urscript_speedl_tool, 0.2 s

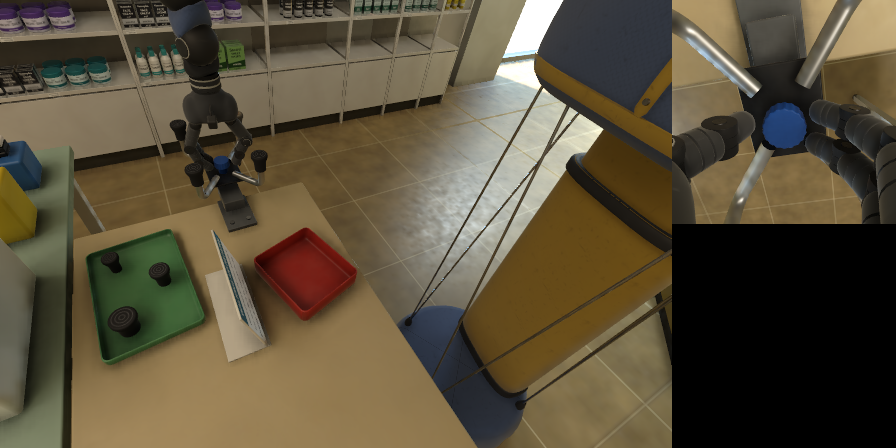R -241 505 686, 0 100 0, -97 0 -24, 44, tips 0 -36 176, 15 30 177, -15 30 177. Base. Camera 1457, 6 72 69, 100 -8 0

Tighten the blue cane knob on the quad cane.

speedl(in_tool([0.000, 0.000, 0.000, 0.00, 0.00, 0.00]), a=5)
rq_move(165)
set_thumb([0.000, 0.008, 0.006])
set_index([0.000, -0.009, 0.006])
set_middle([0.000, 0.018, 0.003])
set_base([0.000, 0.000, 0.00])
